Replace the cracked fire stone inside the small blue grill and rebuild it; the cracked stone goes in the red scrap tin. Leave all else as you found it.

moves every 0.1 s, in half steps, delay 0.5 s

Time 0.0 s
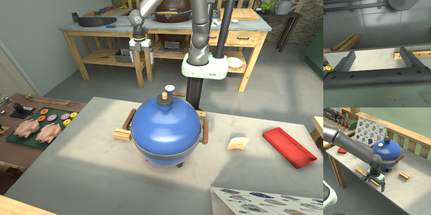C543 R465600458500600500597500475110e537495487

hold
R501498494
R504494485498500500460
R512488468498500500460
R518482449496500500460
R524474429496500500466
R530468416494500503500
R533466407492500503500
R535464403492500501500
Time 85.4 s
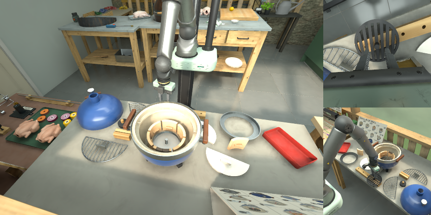C543 R496633409500600500589500454035e518498456

R497468442500462502500
R497474442498462502500
R497480444498464502500
R497484444500464502500
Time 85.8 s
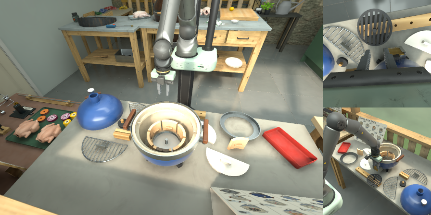C543 R496616399499600500597501475032e519494460

R495488442500464504500
R497492442499464504500
R497494442498464502500
R497498444498464502500
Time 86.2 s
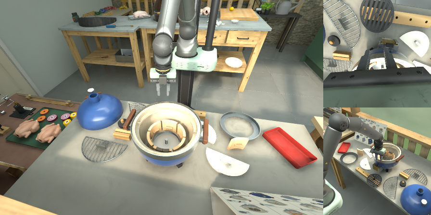C543 R495609386497600500600503504032e518498456

R497500442498464502500
R499502442498462502500
R495504442498462502500
R497508442498464500500
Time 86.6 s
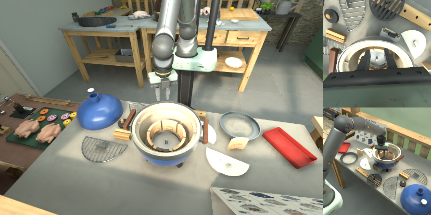C543 R494606372495600499594505534032e515504450

R497510442498464500500
R499514444496464502500
R497516444496464502500
R499518442498464502500
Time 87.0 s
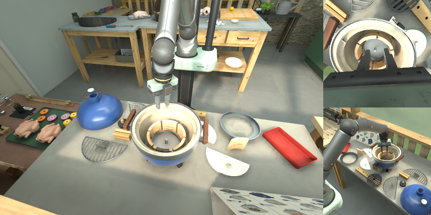C543 R494606361494600497582507557032e513512443

R497524440498464502500
R499530442496464500500
R497536446496464500500
R498542452496470500500
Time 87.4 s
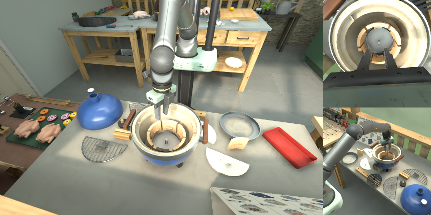C543 R493609347495600493561508579032e510523435

R499546462498478500500
R499538478498486500500
R501528490498494500500
R500512496
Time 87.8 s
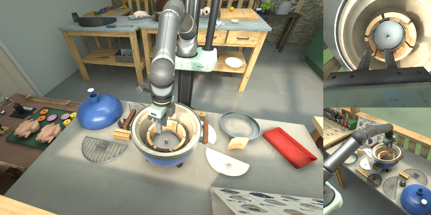C543 R493614335496600491540510591032e510540427

hold
hold
hold
hold
